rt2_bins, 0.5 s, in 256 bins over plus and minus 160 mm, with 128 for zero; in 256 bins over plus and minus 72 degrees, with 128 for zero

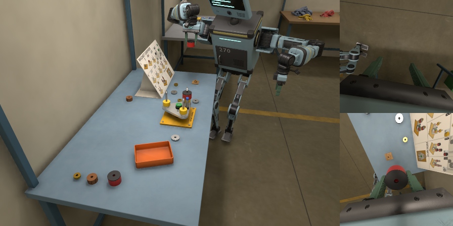R 502 -164 293, 0 -1 -100, 29 -96 1, 53. L 466 443 70, 0 0 -100, 98 22 0, 74. Base. Camera 1917 558 774, -70 -45 -56, -53 85 -1

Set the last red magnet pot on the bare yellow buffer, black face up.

0 128 128 128 128 128 128 157 128 128 128 128 128 128 84 128 166 122
